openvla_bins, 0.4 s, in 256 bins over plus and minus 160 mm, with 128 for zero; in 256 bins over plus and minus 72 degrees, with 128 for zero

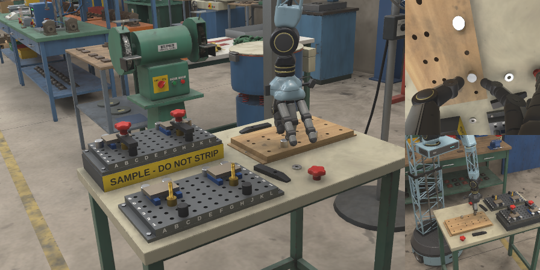R 254 -14 1412, 6 93 35, 25 33 -91, 33, tips 0 -30 176, 30 124 157, 0 27 178, -30 125 157. Camera 570, -6 -93 -35

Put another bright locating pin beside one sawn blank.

129 140 133 128 128 128 56 128 128 128 128 128 128 128 128 128 128 128 128
